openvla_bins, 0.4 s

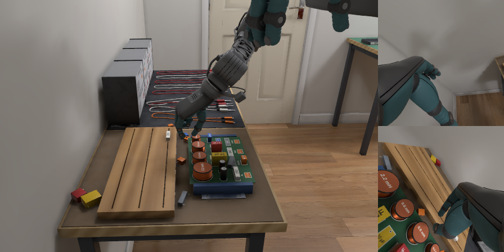R -1 22 899, -8 76 65, -94 16 -31, 8, tips 16 30 123, 16 63 124, 6 43 73, -10 40 65. L 119 -107 326, 1 89 45, 90 -21 38, 96, tips 15 12 123, 21 -106 124, 4 -106 125, -13 -107 122. Base. Camera 514, -1 -89 -45

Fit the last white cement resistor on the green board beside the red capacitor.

86 115 178 129 174 154 31 127 124 129 127 133 129 128 128 129 128 128 129 128 128 128 128 128 128 255 128 128 128 128 128 128 128 128 128 128 128 128 128 128 128
